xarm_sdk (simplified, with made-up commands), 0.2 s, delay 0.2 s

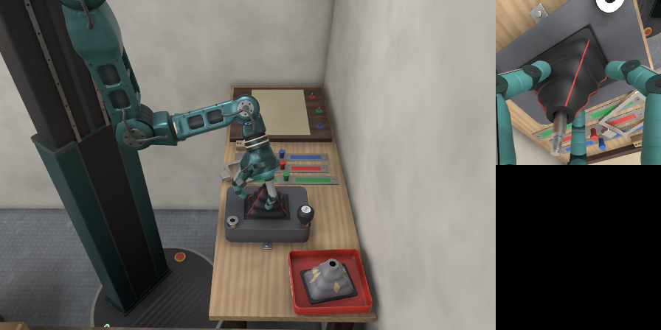R 342 186 111, 0 0 -100, -92 40 0, 70, tips 0 -44 153, 37 21 152, -38 22 153. Base. Camera 772 -413 883, -46 58 -67, 79 61 -1
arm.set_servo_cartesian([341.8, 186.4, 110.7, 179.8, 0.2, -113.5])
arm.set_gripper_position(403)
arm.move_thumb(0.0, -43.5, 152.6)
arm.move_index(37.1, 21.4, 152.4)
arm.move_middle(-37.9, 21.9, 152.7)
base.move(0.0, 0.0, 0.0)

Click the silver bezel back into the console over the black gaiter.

arm.set_servo_cartesian([335.9, 188.0, 174.0, 186.8, 10.3, -109.2])
arm.set_gripper_position(257)
arm.move_thumb(0.0, -31.9, 151.5)
arm.move_index(26.4, 15.3, 151.3)
arm.move_middle(-26.4, 14.9, 151.6)
